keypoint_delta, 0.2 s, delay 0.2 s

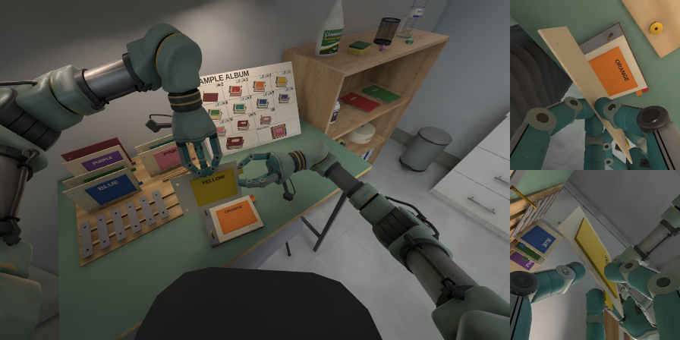R -36 404 349, -92 -1 -39, 10 -97 -21, 22, tips 0 -19 146, 16 9 147, -16 10 147. L -118 348 327, 9 97 -21, -39 23 89, 0, tips 0 8 146, 5 -4 146, -5 -4 146. Base. Camera 559, 0 73 69, 100 0 0

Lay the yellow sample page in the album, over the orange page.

R479500491501493498499508502t500504500i496498500m504497500 L500500500492505519508495482t500480487i476515481m523514481 B500500500
